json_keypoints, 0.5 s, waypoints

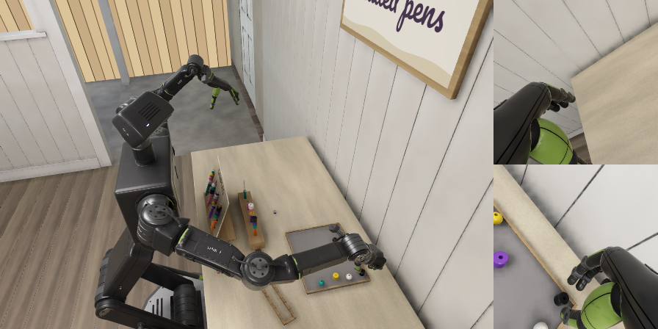R 688 -316 54, -1 0 -100, 94 33 -1, 30, tips 15 24 125, 24 69 125, 6 69 125, -10 40 66, -21 39 59. L 339 432 347, 0 0 -100, -99 -10 0, 96, tips 15 12 123, 21 -106 124, 4 -106 125, -13 -107 122, -28 -104 102. Base. Camera 205 -893 1035, 13 78 -62, 98 -20 -5
{"right": {"points": [688.9, -316.5, 173.6, 664.5, -324.4, 53.8, 711.5, -308.0, 53.5], "thumb": [14.5, 24.2, 124.5], "index": [23.5, 69.0, 125.1], "middle": [6.1, 68.9, 125.4], "ring": [-9.5, 39.9, 66.0], "little": [-21.1, 38.8, 59.2]}, "left": {"points": [339.0, 431.6, 467.3, 281.4, 425.8, 347.2, 396.8, 437.5, 347.3], "thumb": [15.0, 12.0, 123.1], "index": [21.1, -105.7, 124.2], "middle": [4.0, -106.2, 125.3], "ring": [-12.5, -106.9, 121.5], "little": [-28.1, -104.4, 102.2]}, "base": [0.0, 0.0, 0.000]}

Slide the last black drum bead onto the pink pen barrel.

{"right": {"points": [688.8, -315.0, 144.8, 665.3, -323.3, 24.9, 712.3, -306.9, 24.8], "thumb": [14.7, 24.3, 124.6], "index": [23.6, 69.3, 125.3], "middle": [6.1, 69.0, 125.4], "ring": [-9.6, 39.9, 66.1], "little": [-20.8, 38.8, 59.2]}, "left": {"points": [338.6, 431.6, 467.4, 281.1, 425.8, 347.2, 396.5, 437.6, 347.5], "thumb": [15.0, 11.9, 123.1]}}
